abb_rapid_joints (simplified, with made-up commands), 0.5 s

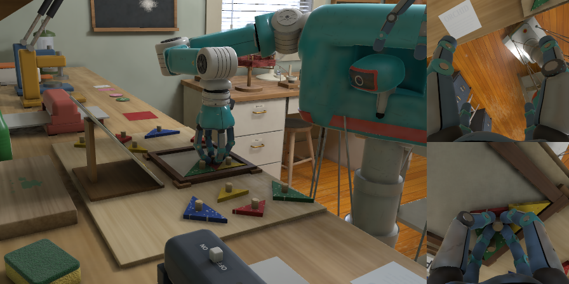R joints 49 63 -49 122 78 -96 7, 376 -279 37, -1 -1 -100, 54 84 -1, 14, tips 0 -14 123, 13 0 122, 0 14 123, -14 0 123. L joints 108 50 -67 95 -65 103 -17, 413 127 316, 0 0 -100, 0 -100 0, 126, tips 0 73 123, 73 0 123, 0 -73 123, -73 0 123. Torso joints 461. Base. Camera 1102 227 368, -78 -54 -31, -58 81 3
T_ROB_R: MoveAbsJ [48.5,63.4,-48.5,122.2,77.6,-96.0,6.7], v10, fine, tool0;
T_ROB_R: g_MoveTo 14.3;
T_ROB_R: Set_thumb [0.0,-13.9,122.8];
T_ROB_R: Set_index [13.4,0.0,122.5];
T_ROB_R: Set_middle [0.0,13.8,122.5];
T_ROB_R: Set_ring [-14.1,0.0,122.6];
T_ROB_L: MoveAbsJ [108.0,49.7,-67.2,95.3,-64.7,103.0,-16.7], v10, fine, tool0;
T_ROB_L: g_MoveTo 126.1;
T_ROB_L: Set_thumb [0.0,72.7,123.1];
T_ROB_L: Set_index [72.8,0.0,123.1];
T_ROB_L: Set_middle [0.0,-72.8,123.1];
T_ROB_L: Set_ring [-72.8,0.0,123.1];
Set_torso [460.9];
Set_base [0.0,0.0,0.0];

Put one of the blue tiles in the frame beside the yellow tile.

T_ROB_R: MoveAbsJ [48.2,70.8,-43.4,125.8,84.2,-96.9,6.6], v100, fine, tool0;
T_ROB_R: g_MoveTo 23.8;
T_ROB_R: Set_thumb [0.0,-18.7,122.8];
T_ROB_R: Set_index [19.1,0.0,123.4];
T_ROB_R: Set_middle [0.0,19.3,123.5];
T_ROB_R: Set_ring [-18.9,0.0,122.6];
T_ROB_L: MoveAbsJ [108.1,49.7,-67.2,95.4,-64.7,103.0,-16.6], v10, fine, tool0;
